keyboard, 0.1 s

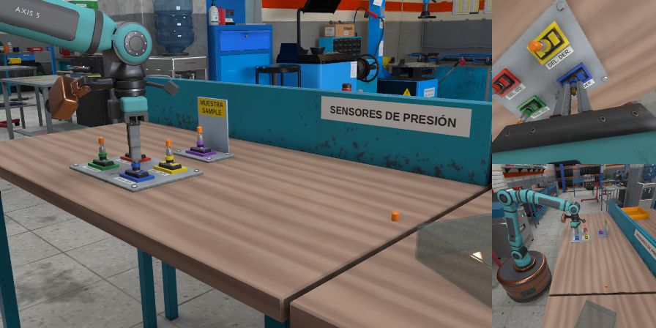R -237 236 1028, 0 100 0, 37 0 -93, 12. Camera 296, -1 25 97, 100 2 0

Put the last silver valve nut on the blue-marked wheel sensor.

> e6 x12
